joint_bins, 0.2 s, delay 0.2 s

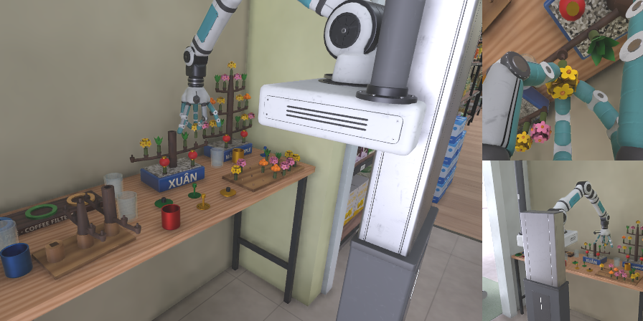R joints 11 53 83 0 43 -3, 665 -113 197, 0 0 -100, 99 -13 0, 22, tips 0 -18 144, 95 -31 143, 11 16 145, -11 16 144, -90 -29 145. Torso joints 848. Base. Camera -183 727 500, 56 -75 -34, -79 -61 5

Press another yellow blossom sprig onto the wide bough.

128 130 128 128 126 128 11 128 128 128 128 128 128 128 128 128 128 128 128 128 128 128 128 128 128 128
